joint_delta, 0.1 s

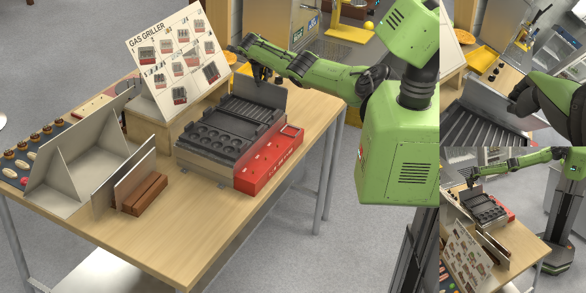R joints 47 57 23 -75 76, 349 -782 1009, 1 0 -100, -52 -85 -1, 0, tips 15 40 124, 24 52 126, 6 54 125, -10 43 56. Torso joints 808. Base. Camera 377 949 2008, 6 -80 -60, -100 -7 0

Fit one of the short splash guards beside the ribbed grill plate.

R452495553474524500t503521491i497489496m500490495r500500500 B500500500
